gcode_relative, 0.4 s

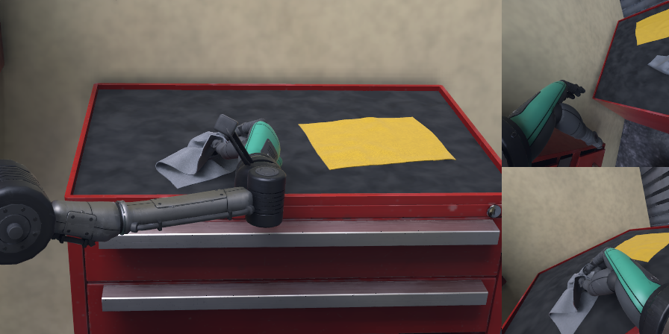R 643 -258 1009, 13 93 -36, 94 0 34, 0, tips 15 41 124, 16 57 125, 6 44 67, -10 41 60, -22 40 54. L 559 87 1224, 0 0 -100, -100 0 0, 96, tips 15 12 123, 21 -106 124, 4 -106 125, -13 -107 122, -28 -104 102. Camera -220 -1036 1541, 69 57 -44, 65 -76 3

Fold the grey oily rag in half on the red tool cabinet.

T1 G91 G1 X0.9 Y24.9 Z17.0 A-14.2 B7.3 C-4.0 S0.0
T1 M100 (thumb) 0.8 2.1 -0.6
T1 M100 (index) 0.5 -1.6 -0.5
